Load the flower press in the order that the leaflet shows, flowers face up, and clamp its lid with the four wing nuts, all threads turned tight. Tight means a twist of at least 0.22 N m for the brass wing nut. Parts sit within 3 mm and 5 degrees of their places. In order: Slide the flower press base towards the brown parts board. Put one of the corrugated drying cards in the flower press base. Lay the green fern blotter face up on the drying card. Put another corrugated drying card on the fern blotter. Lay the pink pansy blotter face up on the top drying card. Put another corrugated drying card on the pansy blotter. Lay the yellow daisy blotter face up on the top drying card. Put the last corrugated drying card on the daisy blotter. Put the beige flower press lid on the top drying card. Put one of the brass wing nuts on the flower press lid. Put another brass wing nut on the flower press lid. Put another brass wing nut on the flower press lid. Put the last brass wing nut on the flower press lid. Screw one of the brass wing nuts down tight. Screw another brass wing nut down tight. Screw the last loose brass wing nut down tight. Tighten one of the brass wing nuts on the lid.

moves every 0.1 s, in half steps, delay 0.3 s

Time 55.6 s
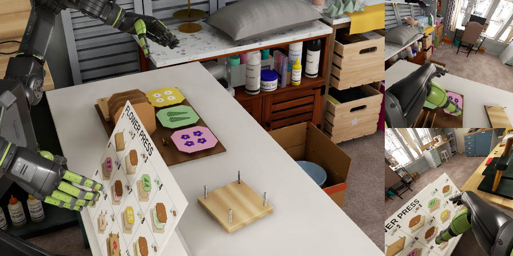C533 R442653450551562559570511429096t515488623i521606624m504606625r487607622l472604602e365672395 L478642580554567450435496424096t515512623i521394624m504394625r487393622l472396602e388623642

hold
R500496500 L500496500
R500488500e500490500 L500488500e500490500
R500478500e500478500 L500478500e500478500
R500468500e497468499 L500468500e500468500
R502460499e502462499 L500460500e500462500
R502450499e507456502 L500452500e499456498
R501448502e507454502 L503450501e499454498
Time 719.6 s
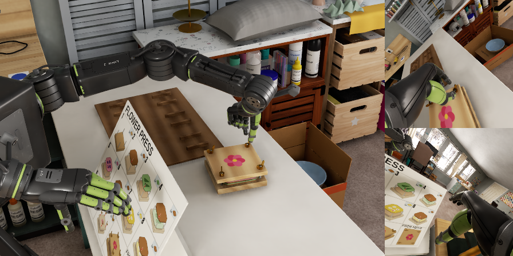C533 R456651419543590503590457505096t515488623i521606624m504607625r487607622l472605602e352620370 L537696544500600500540500408010t515471625i515436625m507456574r490460566l479461559e480641554

L498498501500496500500
L498498501
hold
hold
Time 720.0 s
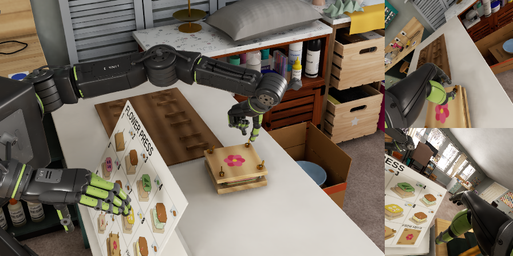C533 R456651419543590503590457505096t515488623i521606624m504607625r487607622l472605602e352620370 L537695543500600500553500415010t515471625i515436625m507456574r490460566l479461559e480641550

hold
Lt501496500i503503500
Li503504500
Li503503500
Lt500499500i503501500
hold
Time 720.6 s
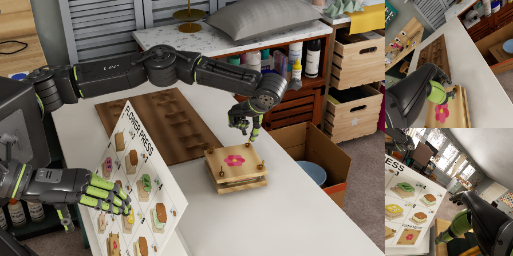C533 R456651419543590503590457505096t515488623i521606624m504607625r487607622l472605602e352620370 L537695543500600500553500415006t515468625i518438625m507456574r490460566l479461559e480641550

hold
hold
hold
hold
L496510499e498500501
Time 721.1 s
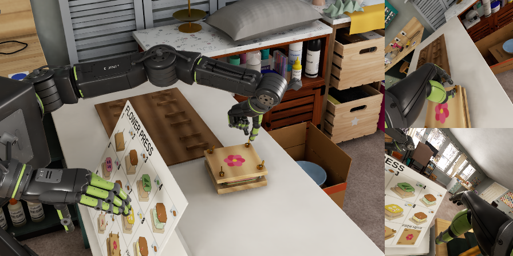C533 R456651419543590503590457505096t515488623i521606624m504607625r487607622l472605602e352620370 L537695543500600500553500415005t515467625i521439625m507456574r490460566l479461559e480641550

L493522498500506500500e497500510
L493518498498528501500e495492529
L496508501499550503500e489482544
L497500503501554502500
L496498501500544500500
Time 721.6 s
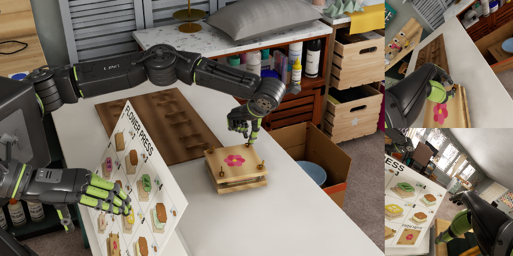C533 R456651419543590503590457505096t515488623i521606624m504607625r487607622l472605602e352620370 L537699543500600500545500411005t515467625i521439625m507456574r490460566l479461559e480641553

L497502499500534500500i500501500
L497502499500526500500i500502500
L497502499500514500500t498499499i500503499
Li501505499
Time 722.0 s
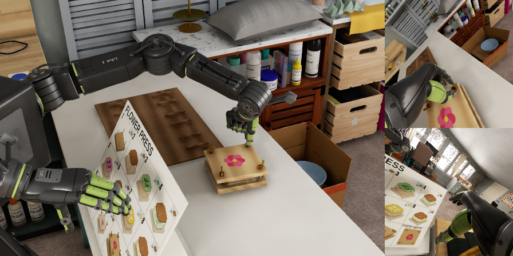C533 R456651419543590503590457505096t515488623i521606624m504607625r487607622l472605602e352620370 L537699544500600500513500401006t517468625i521438626m507456574r490460566l479461559e478638561

L500502500t496498499i501507498
Li501508498
Lt495497500i500509498
L499502498500504500500
L499504498500514500500
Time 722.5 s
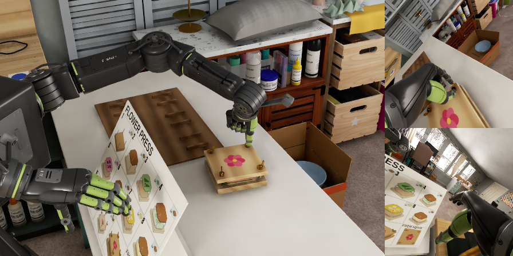C533 R456651419543590503590457505096t515488623i521606624m504607625r487607622l472605602e352620370 L536699544500600500507500400006t517469624i522439626m507456574r490460566l479461559e477637562

L499508498498524501500
L499508498498528501500t495497499i499500499
L499508496500524500500t494496498
L499508496500514500500t492494497i500500499
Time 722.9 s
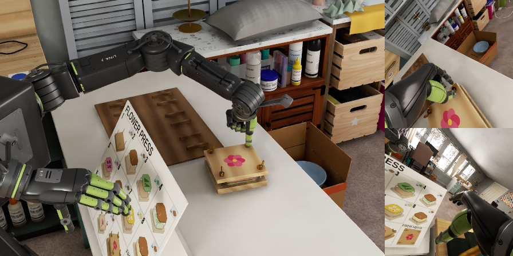C533 R456651419543590503590457505096t515488623i521606624m504607625r487607622l472605602e352620370 L536699544500600500498500400007t518469625i521439626m507456574r490460566l479461559e476637565

Lt491494497i501506498
Lt490495497i501510497
Lt490496498
hold
